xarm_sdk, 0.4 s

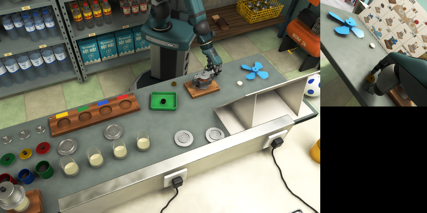R 271 394 816, 0 0 -100, 50 87 0, 20, tips 15 22 124, 16 71 125, 6 43 74. Base. Camera 1287 560 1784, -56 -26 -79, -42 91 0
arm.set_servo_cartesian([270.6, 394.0, 815.8, -179.9, 0.2, 150.2])
arm.set_gripper_position(177)
arm.move_thumb(15.0, 22.3, 124.4)
arm.move_index(15.6, 71.0, 125.1)
arm.move_middle(6.1, 43.4, 73.9)
base.move(0.0, 0.0, 0.0)

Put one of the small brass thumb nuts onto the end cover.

arm.set_servo_cartesian([270.7, 394.2, 815.7, -180.0, 0.2, 150.1])
arm.set_gripper_position(107)
arm.move_thumb(15.0, 28.3, 124.4)
arm.move_index(14.6, 67.0, 125.1)
arm.move_middle(6.0, 43.3, 73.2)
